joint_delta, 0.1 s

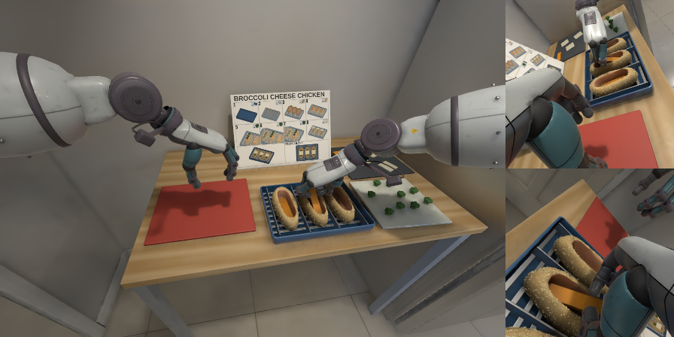R joints -22 117 33 116 -46 31 102, 639 -263 922, 27 3 -96, 2 100 4, 8, tips 24 37 134, 26 74 136, 9 56 78. L joints 133 47 -101 115 103 -49 -9, 639 35 1029, -1 1 -100, -29 96 1, 67, tips 22 -14 153, 30 -101 155, 6 -102 155. Torso joints 406. Base. Camera 232 -12 1369, 78 -11 -62, -14 -99 0

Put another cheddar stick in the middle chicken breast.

R500500500500500500500501t500499500i500501500m500500500 L500500500500500500500501t500500500i500500500m500499500
